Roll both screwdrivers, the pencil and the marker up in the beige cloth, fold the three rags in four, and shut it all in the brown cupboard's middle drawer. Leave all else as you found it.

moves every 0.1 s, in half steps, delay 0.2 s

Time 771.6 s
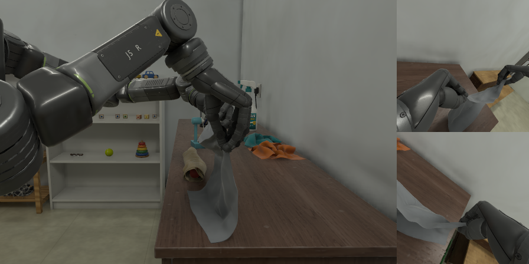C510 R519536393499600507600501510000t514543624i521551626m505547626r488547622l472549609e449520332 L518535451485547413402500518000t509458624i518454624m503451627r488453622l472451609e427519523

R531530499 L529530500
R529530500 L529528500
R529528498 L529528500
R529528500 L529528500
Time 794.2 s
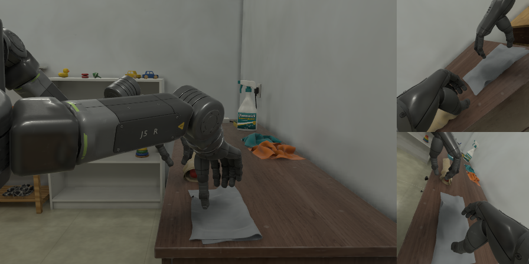C510 R514563409505599511529488595074t515502624i521591625m504591626r488592622l472593608e449517330 L492557449520598498402520509020t515471624i521436625m504436625r487435622l472434610e412552505

R516514533490468503500 L498492509501492504500
R513518530488468503500 L498492509501492504500
R508528521490472503500 L498494507
R503534512494476500500 L499496502500498500500
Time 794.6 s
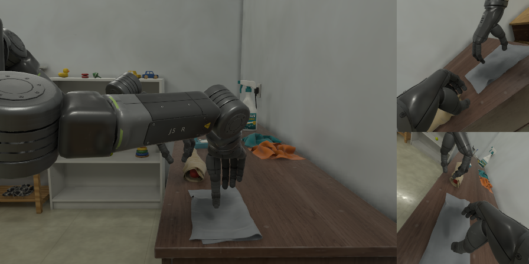C510 R517566416500600505508495600074t515502624i521591625m504591626r488592622l472593608e454515346 L492556452518598499402518504020t515471624i521436625m504436625r487435622l472434610e414552505

R501532502496484499500
R498522501498490499500 L498498499
R498510499
hold
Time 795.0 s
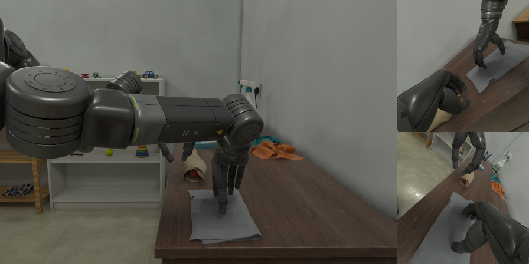C510 R518572417500600501496499600074t515502624i521591625m504591626r488592622l472593608e455515356 L492556452517598499402518504020t515471624i521436625m504436625r487435622l472434610e414552505

hold
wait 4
R497496497
L499496496
Le504494505
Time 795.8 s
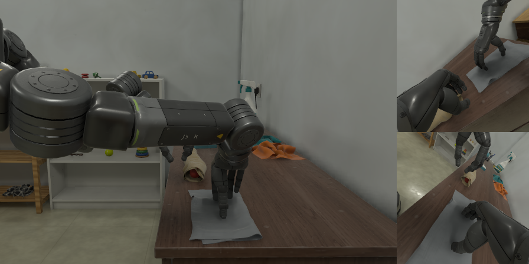C510 R518573417500600501495499600074t515502624i521591625m504591626r488592622l472593608e455515356 L492556452518598499402518504020t515471624i521436625m504436625r487435622l472434610e413552505

hold
L498498501
hold
R498502501
